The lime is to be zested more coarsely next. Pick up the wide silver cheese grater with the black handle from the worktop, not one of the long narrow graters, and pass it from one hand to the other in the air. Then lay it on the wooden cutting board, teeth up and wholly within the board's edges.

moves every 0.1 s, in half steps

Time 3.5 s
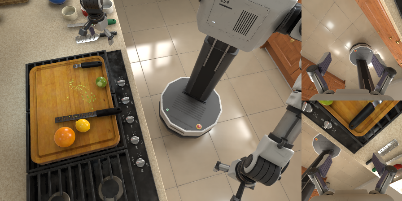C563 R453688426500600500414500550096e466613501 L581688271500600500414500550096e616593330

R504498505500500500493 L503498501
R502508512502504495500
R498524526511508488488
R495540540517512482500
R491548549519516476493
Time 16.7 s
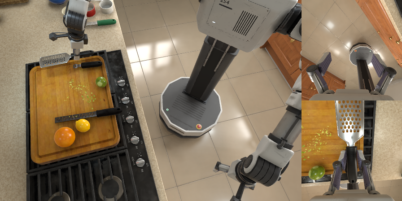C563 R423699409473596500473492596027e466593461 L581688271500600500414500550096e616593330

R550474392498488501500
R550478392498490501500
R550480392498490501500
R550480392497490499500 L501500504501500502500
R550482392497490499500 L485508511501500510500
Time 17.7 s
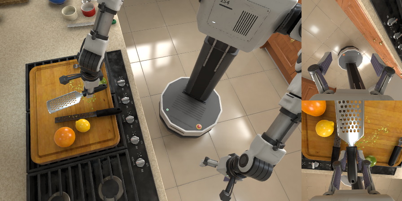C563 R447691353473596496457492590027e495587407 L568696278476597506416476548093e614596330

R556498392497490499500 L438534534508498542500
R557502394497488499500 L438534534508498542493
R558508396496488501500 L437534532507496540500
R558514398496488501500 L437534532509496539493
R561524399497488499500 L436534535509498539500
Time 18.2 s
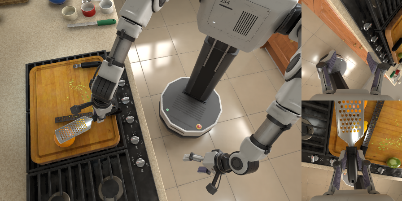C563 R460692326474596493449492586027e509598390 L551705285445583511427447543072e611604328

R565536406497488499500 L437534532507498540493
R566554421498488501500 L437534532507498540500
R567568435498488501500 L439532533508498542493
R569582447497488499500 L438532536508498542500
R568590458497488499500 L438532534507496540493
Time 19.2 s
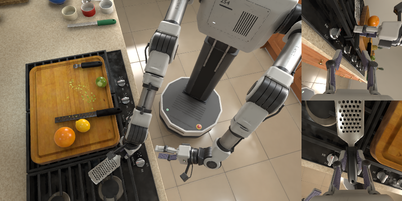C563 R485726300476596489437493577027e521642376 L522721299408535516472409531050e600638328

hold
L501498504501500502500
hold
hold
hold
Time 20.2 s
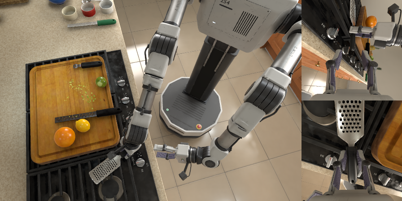C563 R485728301476596488436493577027e521643376 L521721300407532516474409531050e600640329

hold
hold
hold
R503498508
R503502508
R503506508
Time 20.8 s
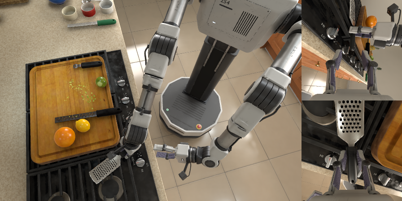C563 R485729301476596489436493577027e521644376 L521722300407532516474409531050e600640329

R502506506
R502504506
R503496509
R503496509
hold
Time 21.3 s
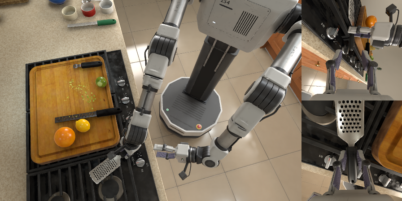C563 R484730301476596489437493577027e521646377 L521721300407532516474409531050e600640329

hold
hold
hold
R504496507500500500529
hold
hold
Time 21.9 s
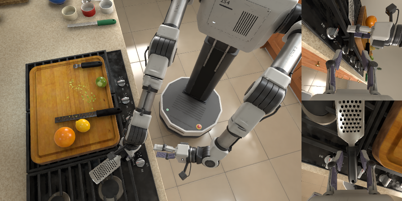C563 R485730301476596489436493577055e521646377 L521721300407532516474409531050e600640329

hold
R503494508
R504466511
R503428516501502497500 L501498504
R499400522503510490500 L484504516
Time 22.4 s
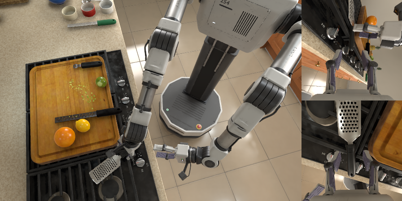C563 R485721302477597490437493578056e521637376 L520722300407532516474409531050e600640329

R495396529505518484500 L462512530
R486406534507522477500 L441520539
R481420538509524471500 L431524540
R483436536510524473500 L432530536
R487446530507520478500 L437528526
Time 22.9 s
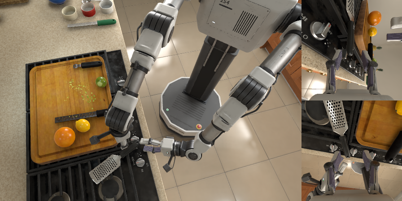C563 R480700309495600498453499588056e515622379 L505728309407532517474409531050e593649336

R494466521506514485500 L453524516
R502482512 L466518512
L483510506
hold
hold
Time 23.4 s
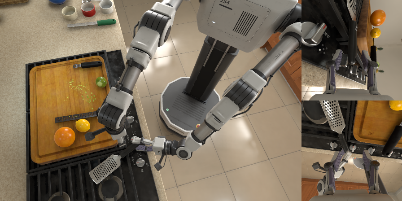C563 R480697310500600500457500590056e512622380 L498732310407532516474409531050e592660340

hold
hold
R504500505 L506496504
hold
hold
hold
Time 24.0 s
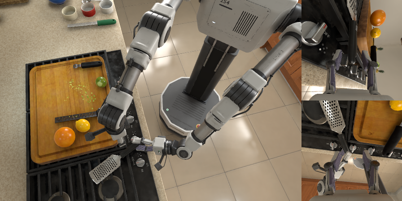C563 R480698310500600500457500590056e512623380 L498732310407532516474409531050e592660340

L506496504500500500460
L506496504500500500460
L503496503500500500460
L503496503500500500474
hold
hold
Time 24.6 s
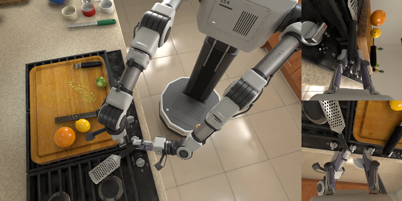C563 R480698310500600500457500590056e512623380 L498732310407532516474409531023e592659340

L506488504
L504466505
L503442508500504500500
L501430516500514500500
L500430525499522503500
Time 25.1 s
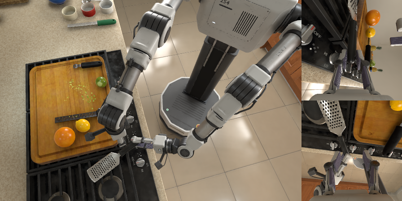C563 R480698310500600500457500590056e512623380 L498723311408533519474409532023e590648339

L499438528499526503500
L500448525501526502500
L501460521500522500500
L503472516500516500500
L504484511
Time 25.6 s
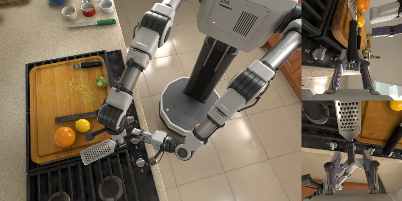C563 R480698310500600500457500590056e512623380 L497711317413533537481409536023e589643339

hold
hold
L503496503499500503500
hold
hold
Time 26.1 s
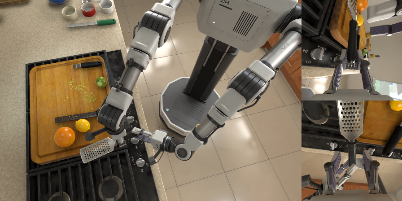C563 R480698310500600500457500590056e512623380 L497711317413532538482409537023e589643339

R506526506
R506552506499500498492
R506560506
R504548507
R504526507
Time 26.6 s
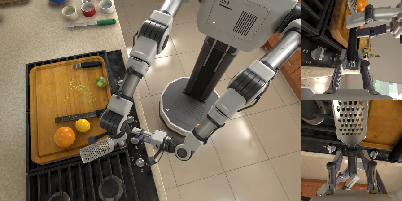C563 R480709310501600500457500590048e512632380 L497711317413532538482409537023e589643339

hold
L506496504
R505496509498500501460
R504498507500500500460
R504498507500500500460
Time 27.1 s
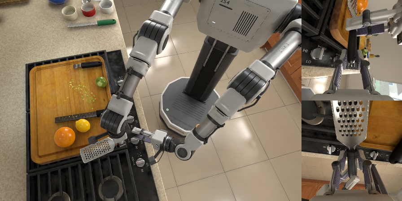C563 R480710310501600500457500590026e512632380 L497711317413532538482409537023e589643339

R504498507500500500470
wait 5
R506498506
hold
hold
R507496508 L503496503500500500533
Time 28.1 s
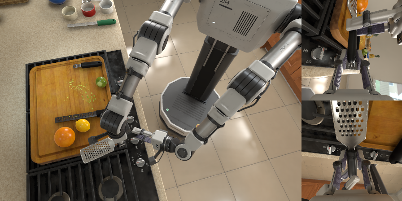C563 R480710310501600500457500590026e512632380 L497711317413532538482409537023e589642339

hold
hold
hold
R504496505
hold
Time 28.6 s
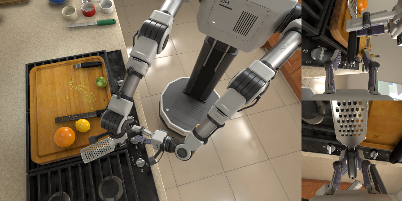C563 R480710310501600500457500590026e512632380 L497711317413532538482409537056e589643339

L516494499
L537484490
R499484515500498500500 L561474479
R489462529500496500500 L578470474
R476438546499492503500 L587468470
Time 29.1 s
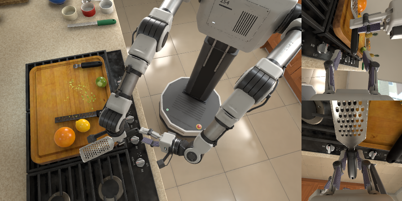C563 R479707312501600500455500589026e511626381 L507707313413532537482409536056e593634335

R464426561499490503500 L590468472
R454426570500488500500 L590468472500502500500
R447436575502488499500 L586470473
R440454578502488499500 L576474476
R432470580503488501500 L565478480
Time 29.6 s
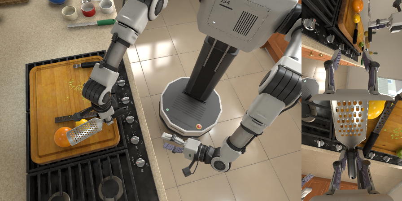C563 R466691329501600499446501584026e504602391 L529700305413532538482409537056e604621327

R429486583503488501500 L546486486
R427498584501486502500 L523492494
R427510584501488502500
R428518581501488502500
R428524581503488501500 L501498504
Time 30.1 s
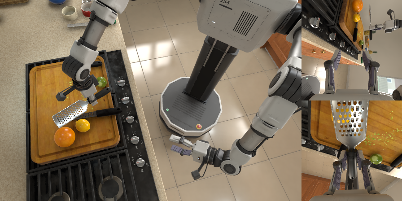C563 R448692349501600499437501578026e490597404 L534698303413532538482409537056e608619325

R430530581503490501500
R430534581501490502500
R433538578501490502500
R435544577501492502500
R437548576501492502500
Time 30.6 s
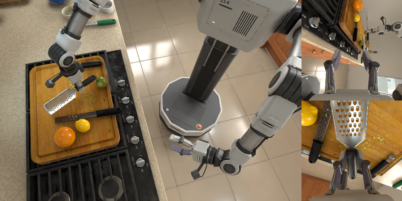C563 R430701369501600499431501572026e477603417 L534698303413532538482409537056e608619325

R443552568501492502500
R457562553501494502500
R474562534
R489554517501498504500
R500534506
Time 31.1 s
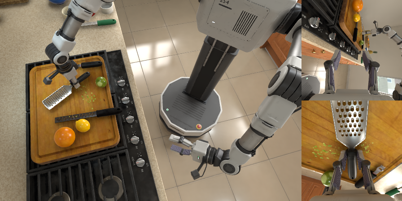C563 R420716380501600500427501569026e470615421 L534698303413532538482409537056e608619325

R505514502
hold
hold
hold
hold
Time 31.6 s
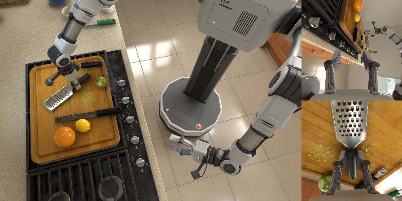C563 R420719381500600500427500569026e470616421 L534698303413532538482409537056e608619325

hold
R504496499 L504500499
R502496495
L504500499
hold
